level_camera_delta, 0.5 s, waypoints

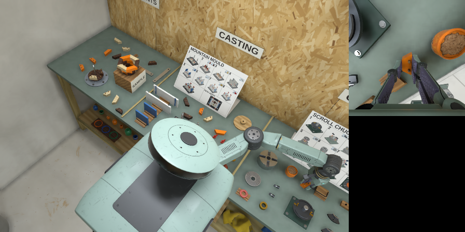R 766 1281 515, 0 100 1, -17 -1 98, 22. Base. Camera 1318, 4 81 59, 100 -5 0

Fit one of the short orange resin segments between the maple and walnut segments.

R500450500500500500491 B500500500
